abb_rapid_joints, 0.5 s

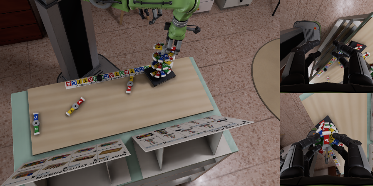R joints -32 32 44 26 134 129 -143, 555 98 239, -4 -1 -100, 61 -79 -2, 32, tips 19 -24 146, 18 24 147, -18 24 147, -18 -24 147. L joints 3 -53 72 92 126 144 -57, 334 199 193, 0 -4 -100, 100 2 0, 32, tips 18 24 147, 18 -24 147, -18 -24 147, -18 24 146. Torso joints 833. Base. Camera 907 -552 1063, -30 40 -87, 73 69 6
T_ROB_R: MoveAbsJ [-31.5,31.7,43.6,25.7,134.4,129.2,-142.6], vmax, fine, tool0;
T_ROB_R: g_MoveTo 32.0;
T_ROB_R: Set_thumb [18.6,-24.0,146.4];
T_ROB_R: Set_index [18.4,24.0,146.6];
T_ROB_R: Set_middle [-18.4,24.1,146.7];
T_ROB_R: Set_ring [-18.4,-24.3,146.9];
T_ROB_L: MoveAbsJ [2.5,-53.0,71.7,92.1,126.0,143.6,-57.3], vmax, fine, tool0;
T_ROB_L: g_MoveTo 32.3;
T_ROB_L: Set_thumb [18.1,23.8,146.7];
T_ROB_L: Set_index [18.4,-24.5,147.0];
T_ROB_L: Set_middle [-18.4,-23.9,146.6];
T_ROB_L: Set_ring [-18.4,24.2,146.4];
Set_torso [833.2];
Set_base [0.0,0.0,0.0];

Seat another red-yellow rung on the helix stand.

T_ROB_R: MoveAbsJ [-28.1,43.4,33.9,25.0,134.1,130.5,-121.1], vmax, fine, tool0;
T_ROB_R: g_MoveTo 32.5;
T_ROB_R: Set_thumb [18.6,-23.8,146.4];
T_ROB_R: Set_index [18.4,24.6,146.6];
T_ROB_R: Set_middle [-18.4,23.9,146.7];
T_ROB_R: Set_ring [-18.4,-24.8,146.9];
T_ROB_L: MoveAbsJ [-0.4,-50.6,68.7,92.6,126.3,143.2,-50.6], vmax, fine, tool0;
T_ROB_L: Set_thumb [18.1,23.5,146.6];
T_ROB_L: Set_index [18.4,-24.8,146.9];
T_ROB_L: Set_middle [-18.4,-24.5,146.5];
T_ROB_L: Set_ring [-18.4,24.8,146.4];
Set_base [0.1,0.2,0.0];
